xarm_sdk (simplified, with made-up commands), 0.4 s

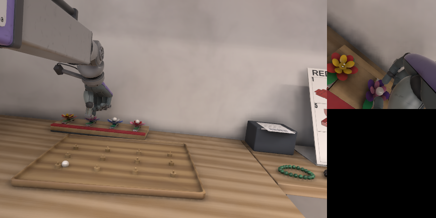R 900 171 44, 0 0 -100, 99 14 0, 10, tips 18 27 105, 18 68 105, 6 35 85, -9 31 76, -18 32 68. Base. Camera 147 -200 225, 97 18 -16, 20 -98 9
arm.set_servo_cartesian([900.5, 170.6, 43.9, -179.8, -0.1, 98.2])
arm.set_gripper_position(91)
arm.move_thumb(17.8, 26.8, 104.9)
arm.move_index(17.9, 68.0, 105.2)
arm.move_middle(6.5, 35.5, 85.1)
arm.move_ring(-8.5, 31.0, 76.5)
arm.move_little(-18.1, 31.7, 68.1)
base.move(0.0, 0.0, 0.0)

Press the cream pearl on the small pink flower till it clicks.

arm.set_servo_cartesian([900.0, 169.5, 49.1, -179.8, -0.1, 98.2])
arm.set_gripper_position(95)
arm.move_thumb(17.7, 27.1, 104.0)
arm.move_index(17.9, 67.6, 105.1)
arm.move_middle(6.5, 35.9, 86.2)
arm.move_ring(-8.5, 31.3, 77.3)
arm.move_little(-18.1, 32.8, 70.4)
base.move(-0.1, -0.1, 0.0)
